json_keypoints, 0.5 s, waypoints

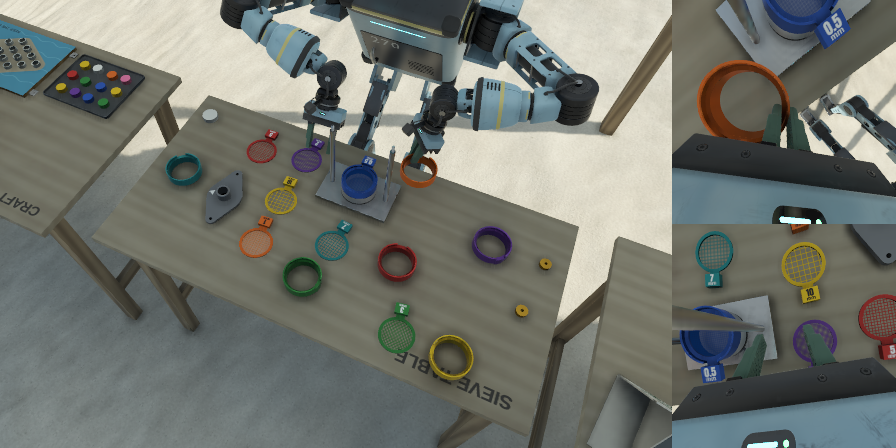R 507 -92 113, 47 2 -88, 5 -100 0, 53. L 418 168 100, 16 -20 -97, -76 -65 0, 9. Base. Camera 1358 346 1241, -48 -21 -85, -42 91 1
{"right": {"points": [450.5, -94.3, 218.3, 505.4, -55.5, 112.5, 509.0, -128.3, 112.7]}, "left": {"points": [398.3, 191.7, 216.2, 406.7, 158.5, 100.3, 428.9, 177.3, 100.1]}, "base": [0.0, 0.0, 0.000]}

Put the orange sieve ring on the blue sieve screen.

{"right": {"points": [562.0, -138.7, 193.9, 618.4, -102.0, 88.1, 618.7, -174.8, 88.1]}, "left": {"points": [415.7, 80.4, 236.4, 428.0, 49.9, 120.5, 443.4, 62.8, 120.5]}, "base": [-0.1, 0.0, 0.000]}
